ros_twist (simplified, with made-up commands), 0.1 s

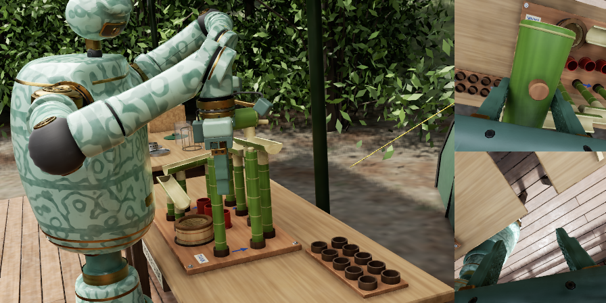R 429 -383 374, 1 1 -100, 14 -99 -1, 70. L 351 126 390, -1 1 -100, -48 88 1, 55. Base. Camera 619 -1336 660, -18 96 -23, 98 16 -8

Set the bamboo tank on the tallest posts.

right_twist: {linear: {x: 0.000, y: 0.000, z: 0.000}, angular: {x: 0.00, y: 0.00, z: 0.00}}
right_gripper: {position: 0.070}
left_twist: {linear: {x: 0.009, y: -0.015, z: -0.076}, angular: {x: 0.00, y: 0.00, z: 0.00}}
left_gripper: {position: 0.045}
cmd_vel: {linear: {x: 0.000, y: 0.000}, angular: {z: 0.00}}
